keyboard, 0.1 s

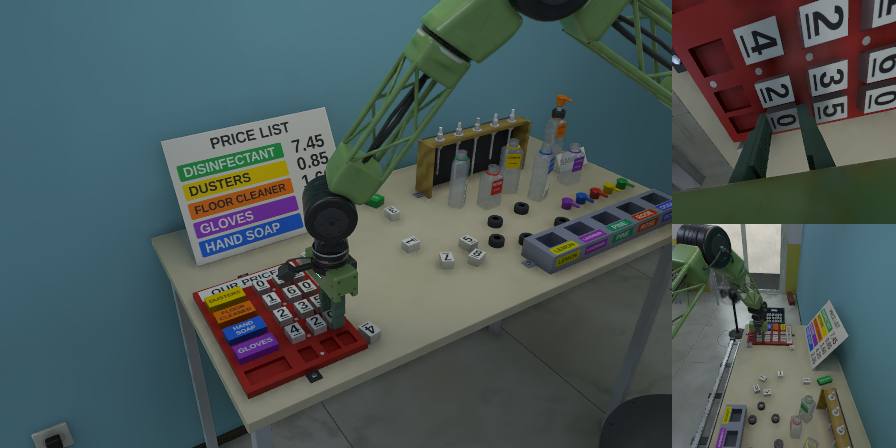R -19 702 798, 0 100 0, -49 0 87, 32. Base. Camera 1540, -1 52 85, 100 2 0

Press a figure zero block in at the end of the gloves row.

> z10
